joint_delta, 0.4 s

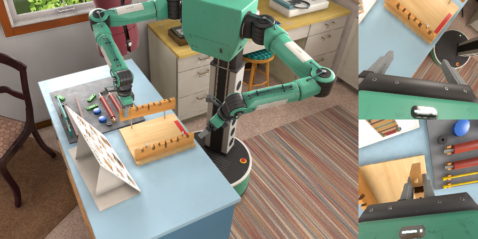R joints 88 40 -109 99 80 -70 94, 590 -208 132, 5 -4 -100, -53 -85 1, 20. L joints 76 61 -83 104 108 -67 -56, 562 245 237, -2 -53 -85, -100 4 1, 110. Torso joints 781. Base. Camera 1602 760 1267, -64 -41 -65, -54 84 0

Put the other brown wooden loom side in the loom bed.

R493498501488512505487480 L499500500500500501500500
